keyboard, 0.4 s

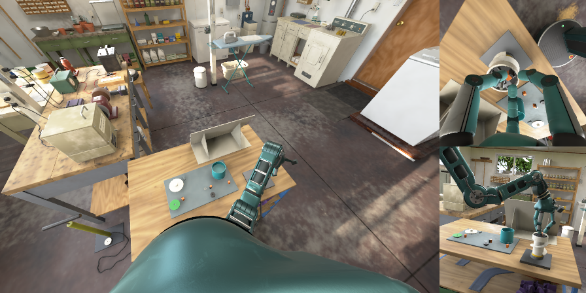R 256 685 392, 0 100 0, -75 0 -67, 23, tips 0 -20 153, 17 10 153, -17 10 153. Base. Camera 1713, 0 78 63, 100 0 0

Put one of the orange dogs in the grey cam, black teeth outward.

> d1 f9
